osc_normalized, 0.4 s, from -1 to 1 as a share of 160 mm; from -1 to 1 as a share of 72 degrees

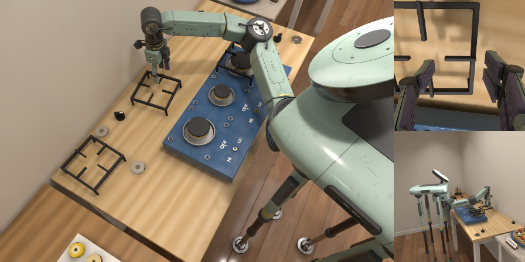R 748 123 91, -1 0 -100, 49 -87 0, 68. Base. Camera 59 518 983, 38 -32 -87, -65 -76 0

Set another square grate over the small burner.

[0.010, -0.002, -0.078, 0.000, 0.000, 0.000, -0.13, 0.000, 0.000, 0.000]
